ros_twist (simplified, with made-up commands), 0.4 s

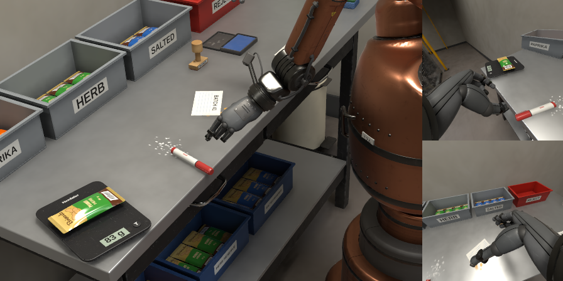R 418 -271 293, 70 24 -67, 13 -97 -20, 81, tips 13 -10 103, 18 89 104, 3 90 105, -11 90 102. L 561 85 144, 38 -47 -79, -79 -61 -2, 25, tips 12 -14 104, 13 -65 105, 5 -37 63, -8 -34 56. Camera 813 1327 974, -16 -82 -56, -97 23 -6

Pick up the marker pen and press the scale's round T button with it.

right_twist: {linear: {x: 0.000, y: 0.000, z: 0.000}, angular: {x: 0.00, y: 0.00, z: 0.00}}
right_gripper: {position: 0.081}
right_thumb: {thumb_x: 0.000, thumb_y: 0.000, thumb_z: 0.000}
right_index: {index_x: 0.000, index_y: 0.000, index_z: 0.000}
right_middle: {middle_x: 0.000, middle_y: 0.000, middle_z: 0.000}
right_ring: {ring_x: 0.000, ring_y: 0.000, ring_z: 0.000}
left_twist: {linear: {x: 0.072, y: -0.159, z: -0.140}, angular: {x: 0.10, y: 0.12, z: -0.24}}
left_gripper: {position: 0.025}
left_thumb: {thumb_x: 0.000, thumb_y: 0.000, thumb_z: 0.000}
left_index: {index_x: 0.000, index_y: 0.000, index_z: 0.000}
left_middle: {middle_x: 0.000, middle_y: 0.000, middle_z: 0.000}
left_ring: {ring_x: 0.000, ring_y: 0.000, ring_z: 0.000}
